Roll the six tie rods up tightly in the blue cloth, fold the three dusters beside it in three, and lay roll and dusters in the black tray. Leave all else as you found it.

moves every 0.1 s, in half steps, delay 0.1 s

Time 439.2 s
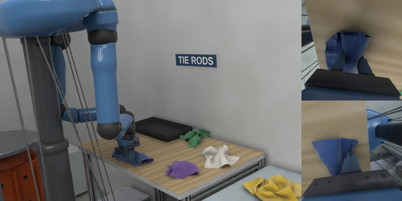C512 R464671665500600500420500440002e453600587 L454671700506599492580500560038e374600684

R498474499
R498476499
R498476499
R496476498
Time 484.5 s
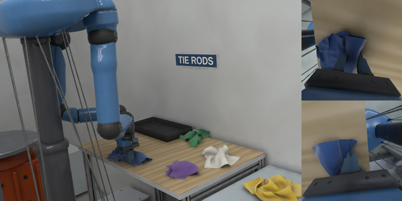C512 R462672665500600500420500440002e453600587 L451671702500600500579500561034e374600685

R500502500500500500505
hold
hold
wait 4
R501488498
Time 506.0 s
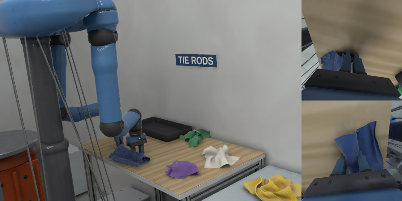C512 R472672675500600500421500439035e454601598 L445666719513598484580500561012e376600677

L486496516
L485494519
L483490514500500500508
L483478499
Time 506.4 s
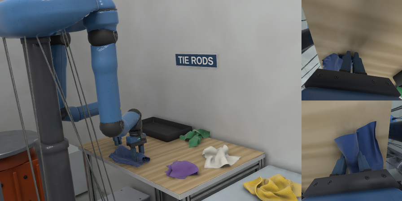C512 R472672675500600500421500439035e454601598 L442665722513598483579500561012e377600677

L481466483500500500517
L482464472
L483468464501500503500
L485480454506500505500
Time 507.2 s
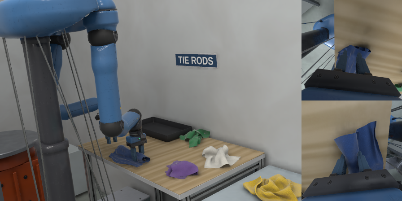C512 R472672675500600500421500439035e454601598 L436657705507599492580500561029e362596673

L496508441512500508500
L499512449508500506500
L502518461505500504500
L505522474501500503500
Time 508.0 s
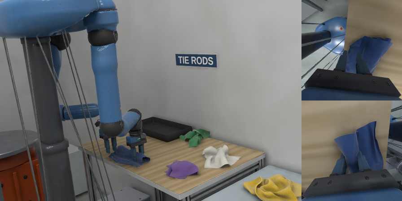C512 R472672675500600500421500439035e454601598 L436663690500600500580500560029e357595687

hold
L500512500
L499524497500500500497
L500526496
L502524496
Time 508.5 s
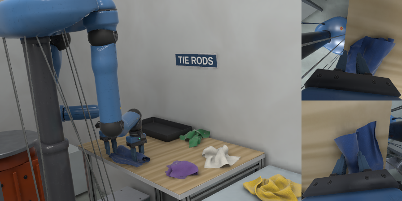C512 R472672675500600500421500439035e454601598 L436666689500600500580500560029e357595687

L501520498
L500516500
L500514500
L500514500
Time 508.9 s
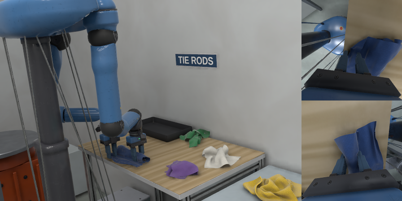C512 R472672675500600500421500439035e454601598 L436671689500600500580500560026e358596688

L500508500
L500506500500500500497
hold
L502506501499500502495
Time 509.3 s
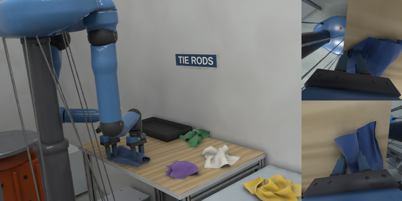C512 R472672675500600500421500439035e454601598 L436672689500600500580499560026e358596688

L504506502
L503506503499500502495
hold
L501506503500500500496
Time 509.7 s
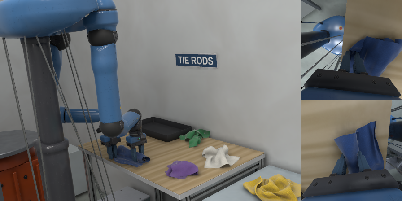C512 R472672675500600500421500439035e454601598 L437672689500600500580500560015e359596687

L503506503
L501506503499500502497
L501506503
L503506503500500500497
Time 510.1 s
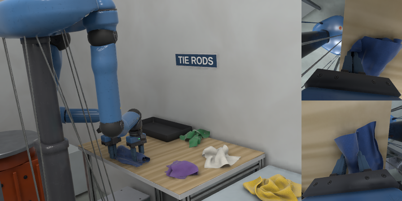C512 R472672675500600500421500439035e454601598 L437672690500600500580500560007e359596687

L502506505
L502506505
hold
L503506503499500502497
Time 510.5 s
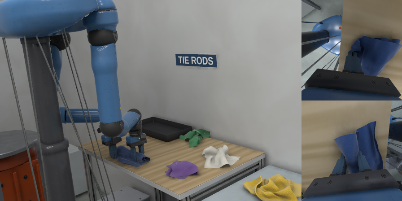C512 R472672675500600500421500439035e454601598 L438672690501600500580499560002e360596687

hold
L501506503500500500500
L499506502500500500505
hold
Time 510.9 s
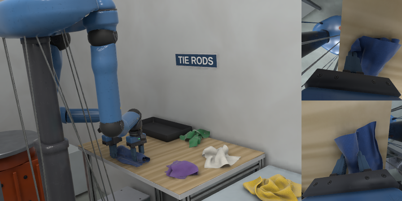C512 R472672675500600500421500439035e454601598 L438672691500600500580500560002e360597687

hold
hold
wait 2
L501492503
L503478503
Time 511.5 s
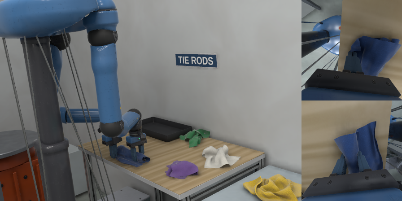C512 R472672675500600500421500439035e454601598 L438672691500600500580500560002e360597687

L504468502
L502466501
L501468503
L503468503
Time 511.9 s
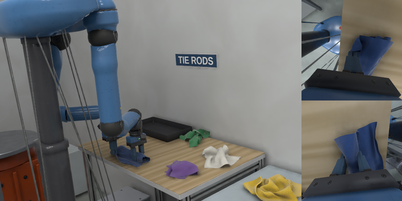C512 R472672675500600500421500439035e454601598 L439666691500600500580500560002e360596686

L502468501
L502470501
L500474500
L498474499
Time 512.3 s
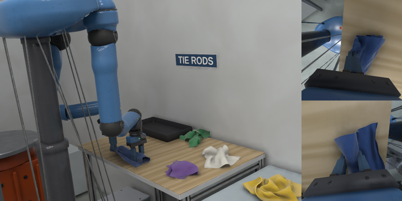C512 R472672675500600500421500439035e454601598 L439659692500600500580500560002e360596686

L496474498
L497476497
L497476497
L498476499
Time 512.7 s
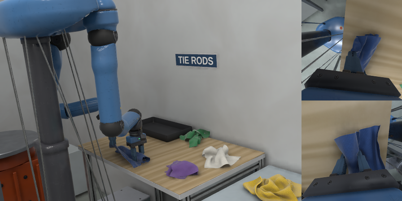C512 R472672675500600500421500439035e454601598 L439653691500600500580500560002e359596686

L498476499
L498478499
L498486499
hold
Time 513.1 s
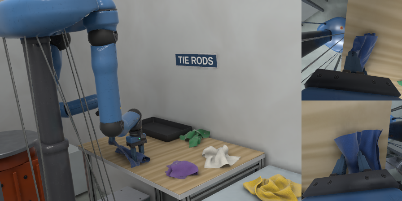C512 R472672675500600500421500439035e454601598 L439648691500600500580500560002e359596686

hold
hold
L494500495498500504500
L487502490494500508500
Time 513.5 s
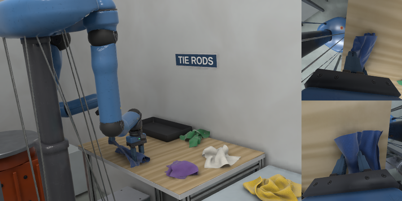C512 R472672675500600500421500439035e454601598 L438648690500600500580500560002e359596686

L486502487493500510500
L487500490493500510500
L485500489493500510500
L485502489493500510500
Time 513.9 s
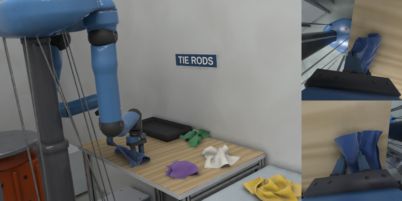C512 R472672675500600500421500439035e454601598 L435648688493600495579509560002e360596686

L486502487492500508500
L488500488492500508500
L490500493
L496498498498502504500
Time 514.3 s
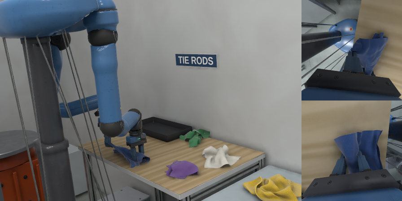C512 R471672675500600500421500439035e454601598 L433649685488599490579516560002e361597686

L497498501
hold
L497500501
L497512501
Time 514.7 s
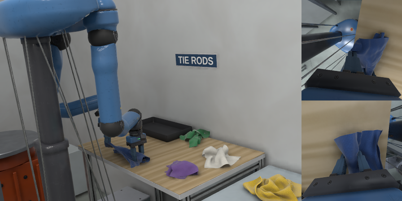C512 R471672675499600500421499439035e454601598 L433649685487599489579517559002e361597686

L496524500
L495528502
L497528503
L499530502
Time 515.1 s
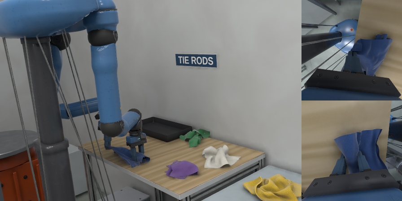C512 R471672675500600500421500439035e454601598 L432654685486598489579518559002e360597686

L501530503
L502528505503500499500
L504526506504500495500
L508524508503500493500
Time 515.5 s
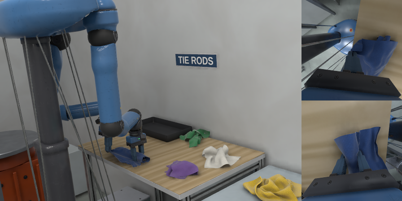C512 R472672675500600500421500439035e454601598 L432660686487599490579516559002e361597686

L508524508505500494500
L509524510504500495500
L509524510504500495500
L511522509505500494500
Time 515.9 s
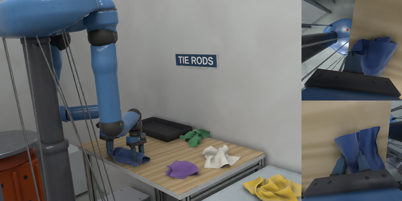C512 R472672675500600500421500439035e454601598 L434666688491599493580511559002e360596686

L509520509505500494516
L505512504
hold
L500500500
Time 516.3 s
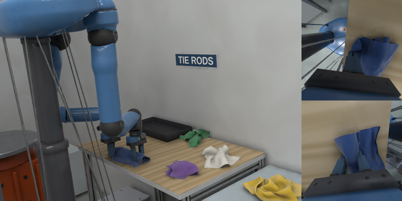C512 R472672675500600500421500439035e454601598 L435670690494600496580507560002e360596686

hold
hold
hold
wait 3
L502484501501500498503
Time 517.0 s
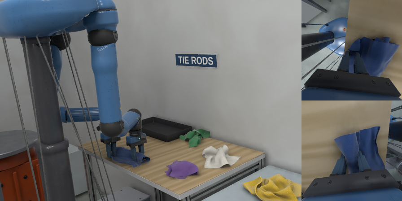C512 R472672675500600500421500439035e454601598 L435670690494600496580507560018e360596686

L502466501502500495506
L500456500505500494500
L502456501504500495514
L513460510503500497500
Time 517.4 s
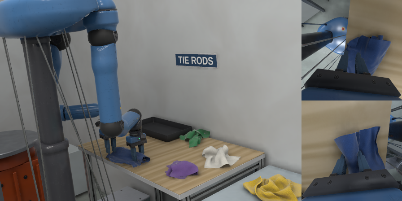C512 R472672675500600500421500439035e454601598 L435662690498600499580502560031e357595686

L524470519503498497508
L539482526
L543492530500500500509
L546496534
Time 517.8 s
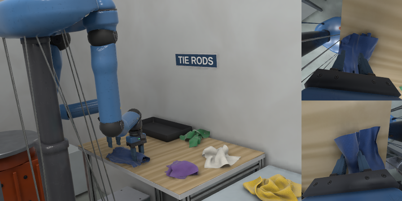C512 R472672675500600500421500439035e454601598 L442656694500600500580500560047e361597685

L544498533500500500505
L539504526
L527512518
L516518509
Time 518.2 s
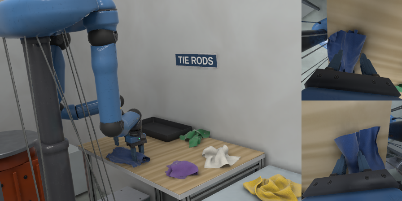C512 R472672675500600500421500439035e454601598 L451657701500600500580500560054e372599685

L505520502
L500514500
hold
hold
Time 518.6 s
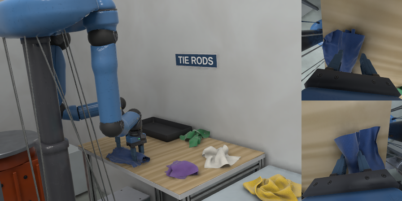C512 R472672675500600500421500439035e454601598 L452660701500600500580500560054e374600685

L500500500500498500500
hold
hold
L502506501500500500503
L502514501500500500505
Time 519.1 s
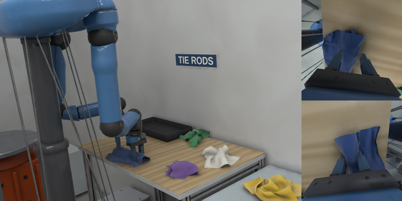C512 R472672675500600500421500439035e454601598 L452661701500600500579500561054e374600685

L502518501
L500518500500500500508
L500518500
L500516500
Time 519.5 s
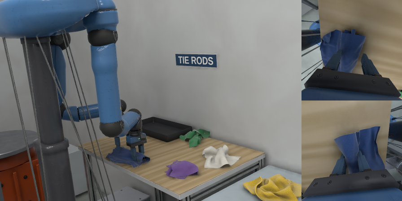C512 R472672675500600500421500439035e454601598 L452664702500600500579500561062e374600685

hold
L502502501
hold
hold
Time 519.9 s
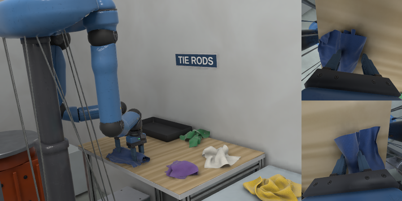C512 R472672675500600500421500439035e454601598 L452666702500600500579500561062e374600685

L500506500
L500512500
L500514500
L500512500
